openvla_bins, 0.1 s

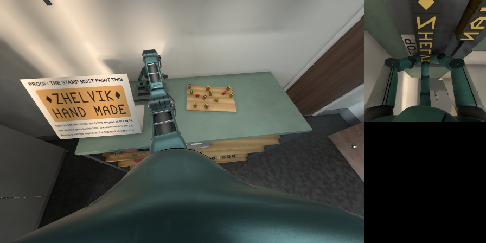R -236 -228 776, -50 48 72, -34 66 -67, 14, tips 0 -19 152, 17 10 152, -6 3 146. Base. Camera 599, 0 -51 -86

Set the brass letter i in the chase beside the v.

128 128 128 128 128 128 25 128 123 130 134 131 130 128 128 128 128 128 128
